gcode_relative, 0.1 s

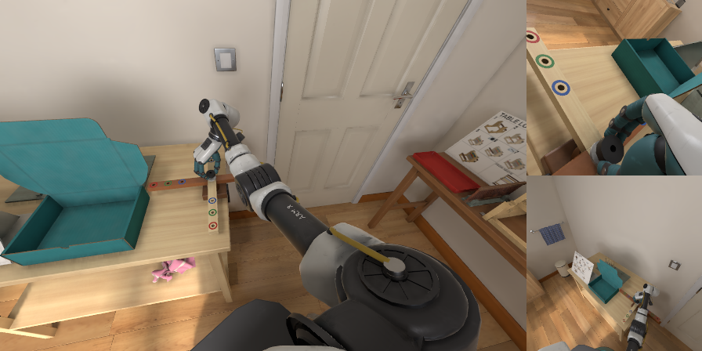R 602 -253 108, -2 0 -100, 0 100 0, 24, tips 15 26 124, 23 66 125, 7 65 125, -10 43 56, -22 42 51. Base. Head -40 42. Camera 84 -57 622, 53 -47 -70, -64 -77 4

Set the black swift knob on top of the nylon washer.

G91 G1 X0.1 Y-0.9 Z-0.2 A-0.3 B0.3 C-6.5 S8.9
